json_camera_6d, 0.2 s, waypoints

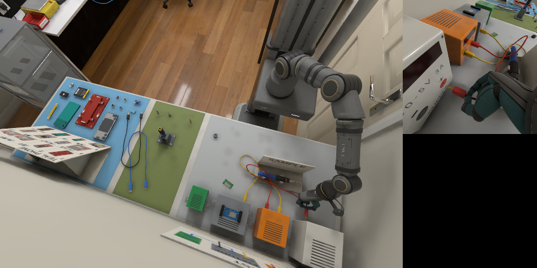R 432 306 782, 26 80 55, -81 -13 57, 0, tips 15 33 90, 16 46 92, 5 38 52. Base. Camera 900, -7 -38 -92
{"arm": {"position": [0.432, 0.306, 0.782], "rotation": [-0.521, 0.589, -0.618, -0.814, -0.126, 0.566], "gripper": 0.000, "thumb": [0.015, 0.033, 0.090], "index": [0.016, 0.046, 0.092], "middle": [0.005, 0.038, 0.052]}, "base": [0.000, 0.000, 0.000]}

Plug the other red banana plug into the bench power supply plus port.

{"arm": {"position": [0.429, 0.309, 0.780], "rotation": [-0.535, 0.587, -0.608, -0.806, -0.140, 0.575], "gripper": 0.000, "thumb": [0.015, 0.040, 0.086], "index": [0.017, 0.039, 0.087], "middle": [0.005, 0.038, 0.052]}, "base": [0.001, -0.001, 0.000]}
